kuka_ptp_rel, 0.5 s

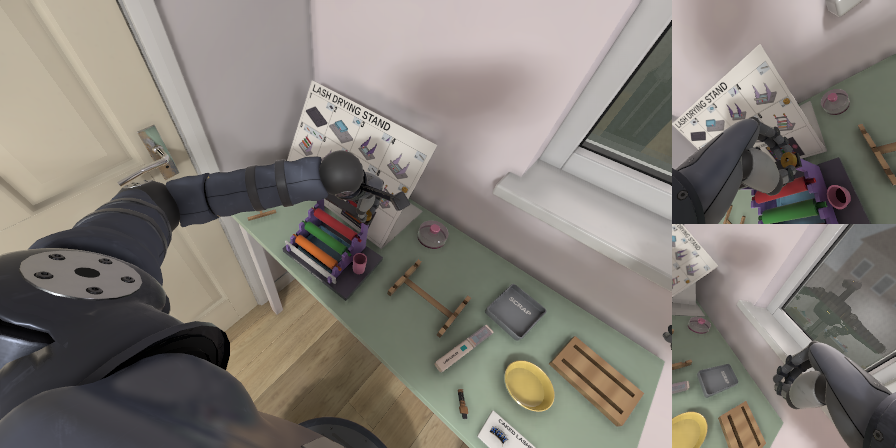R joints 42 86 -55 137 32 -43 59, 468 -270 288, 33 8 -94, 91 25 33, 0, tips 17 44 123, 24 54 125, 6 50 125, -10 42 60, -22 40 54. L joints 40 50 -52 112 30 -76 55, 537 234 165, -1 2 -100, -100 -5 1, 16, tips 16 -32 123, 23 -64 125, 6 -63 124, -10 -40 61, -21 -40 56. Torso joints 799. Base. Head 33 51. Camera 114 41 704, 52 34 -78, 54 -84 0

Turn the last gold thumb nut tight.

R: PTP_REL {A1 0.02, A2 0.14, A3 0.03, A4 0.03, A5 0.10, A6 0.10, A7 0.00}
R: GRIP(0.5)
L: PTP_REL {A1 8.81, A2 6.20, A3 -6.56, A4 -12.21, A5 43.53, A6 20.11, A7 -65.09}
L: GRIP(1.2)
L: SET_thumb({thumb_x 0.5, thumb_y -7.3, thumb_z -4.3})
L: SET_index({index_x -0.3, index_y 2.5, index_z -1.8})
L: SET_middle({middle_x 0.3, middle_y 3.0, middle_z -1.7})
L: SET_ring({ring_x 0.2, ring_y -1.1, ring_z -3.9})
L: SET_little({little_x -0.5, little_y 0.0, little_z -2.5})
